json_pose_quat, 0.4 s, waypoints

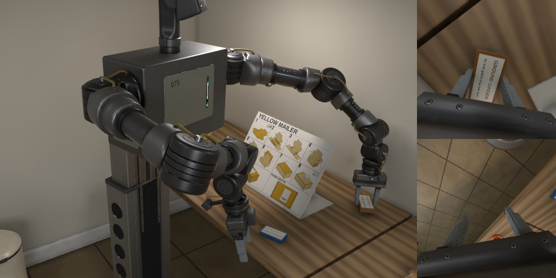R 427 -92 160, 21 12 -97, -50 87 0, 74. L 525 568 38, 6 -8 -99, -85 -52 0, 54. Base. Camera 933 -870 887, -58 70 -41, 76 65 3
{"right": {"position": [0.427, -0.092, 0.160], "rotation": [0.117, -0.255, 0.959, 0.029], "gripper": 0.074}, "left": {"position": [0.525, 0.568, 0.038], "rotation": [0.023, 0.871, -0.489, 0.045], "gripper": 0.054}, "base": [0.000, 0.000, 0.000]}

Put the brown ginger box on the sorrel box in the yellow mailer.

{"right": {"position": [0.427, -0.093, 0.160]}, "left": {"position": [0.540, 0.494, 0.079], "rotation": [0.028, 0.838, -0.544, 0.045], "gripper": 0.050}}
